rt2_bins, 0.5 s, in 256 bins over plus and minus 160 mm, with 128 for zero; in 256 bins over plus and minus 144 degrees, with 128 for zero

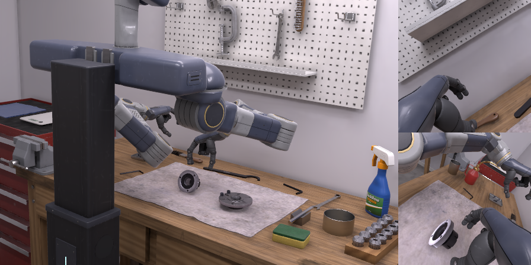R 478 68 99, -19 0 -98, -6 100 2, 68, tips 15 5 124, 24 88 126, 6 89 125, -10 40 66, -21 39 59. L 601 297 164, 57 -22 -79, -79 10 -60, 50, tips 15 -14 125, 24 -79 125, 6 -80 125, -10 -40 66, -21 -39 60. Base. Camera -932 -956 677, 78 57 -26, 60 -80 4

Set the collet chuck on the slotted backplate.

0 124 140 124 127 129 130 74 128 128 128 128 128 128 128 128 128 128 128 128 128 128 128 128 130 127 128 128 128 121 128 128 128 128 128 128 128 128 128 128 128 128 128 128 128 128 128 128
